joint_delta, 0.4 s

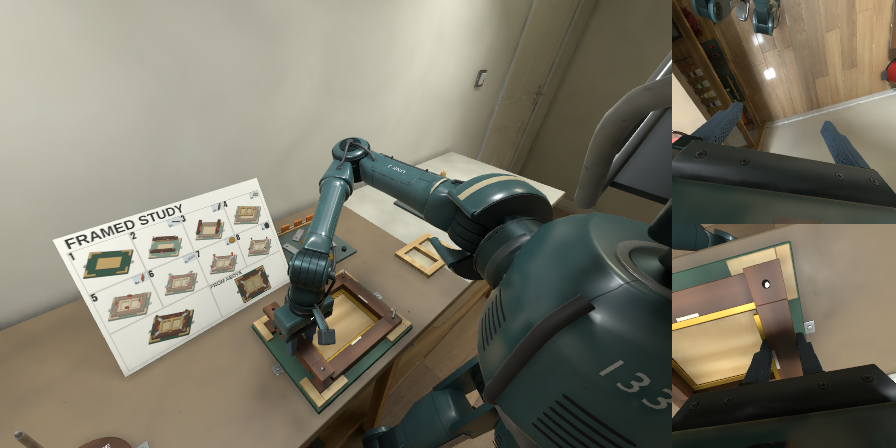R joints 93 63 -112 128 -106 73 -52, 360 -241 867, 9 -1 -100, 86 50 7, 33. L joints -20 123 29 124 119 -78 44, 349 290 1057, 0 0 -100, 0 100 0, 110. Torso joints 382. Base. Camera 398 130 1432, -20 -79 -57, -98 20 6

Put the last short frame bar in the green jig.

R486497493497483489507487 B500500500
